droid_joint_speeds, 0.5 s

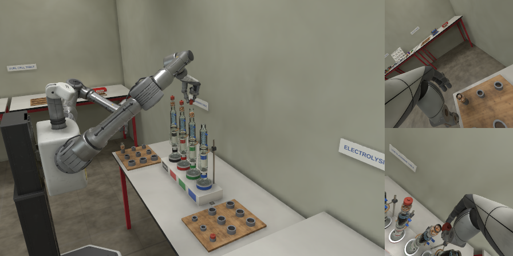R joints 126 49 -96 64 -74 74 -145, 697 -72 523, -1 0 -100, 99 10 -1, 9, tips 16 32 134, 17 66 135, 7 48 68, -11 46 60. L joints 103 96 -117 130 75 -96 150, 471 527 198, 0 -1 -100, 16 -99 1, 62, tips 12 -11 134, 25 -90 135, 7 -90 135, -11 -44 71. Torso joints 572. Base. Camera 13 -1412 924, 43 83 -35, 89 -46 -2

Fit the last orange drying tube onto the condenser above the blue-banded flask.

[-0.01, -0.06, -0.04, -0.03, 0.01, -0.05, 0.02, 1.00, 0.000, 0.000, 0.000, 0.000, 0.000, 0.000, 0.000, 0.000, 0.000, 0.000, 0.000, 0.000, -0.36, -0.02, -0.12, -0.18, -0.27, 0.32, 0.10, 0.40, 0.000, 0.000, 0.000, 0.000, 0.000, 0.000, 0.000, 0.000, 0.000, 0.000, 0.000, 0.000, 0.000, 0.000, 0.000, 0.000]
